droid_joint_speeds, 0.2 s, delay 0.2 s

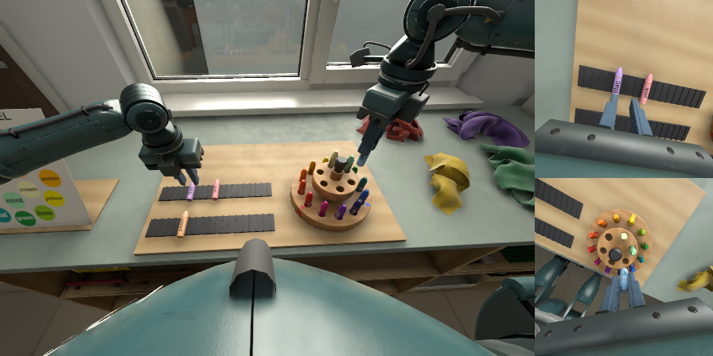R joints 120 52 -107 112 -69 89 17, 405 -218 214, -1 2 -100, 64 -76 -2, 14. L joints 77 47 -78 113 76 -91 64, 443 174 91, 13 -2 -99, -2 -100 2, 21. Torso joints 282. Base. Head -3 49. Camera 107 -4 467, 66 -3 -75, -5 -100 0

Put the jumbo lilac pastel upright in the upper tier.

[-0.06, 0.01, -0.03, 0.02, -0.07, -0.06, 0.01, 0.92, -0.05, -0.03, -0.03, -0.09, 0.01, -0.01, -0.02, 0.80, 0.001, 0.000, 0.000, 0.00, 0.00, 0.00]
